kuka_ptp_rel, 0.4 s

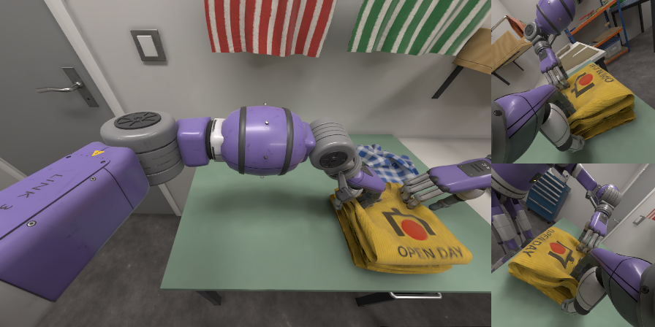R joints 75 86 -50 81 130 -85 -94, 400 -439 891, 1 9 -100, 10 99 9, 44, tips 15 17 125, 21 76 125, 4 76 125, -12 77 122. L joints 113 -3 -92 89 77 -47 8, 402 -261 891, 0 -9 -100, -8 99 -9, 44, tips 15 -17 125, 21 -76 125, 4 -76 125, -13 -77 121. Torso joints 367. Base. Head 0 45. Camera 186 0 1249, 71 0 -71, 0 -100 0

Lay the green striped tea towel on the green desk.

R: PTP_REL {A1 0.94, A2 -0.43, A3 0.92, A4 -3.32, A5 -0.51, A6 -3.24, A7 -1.12}
R: GRIP(44.2)
L: PTP_REL {A1 0.69, A2 2.86, A3 0.67, A4 3.48, A5 0.21, A6 -0.77, A7 0.60}
L: GRIP(44.3)
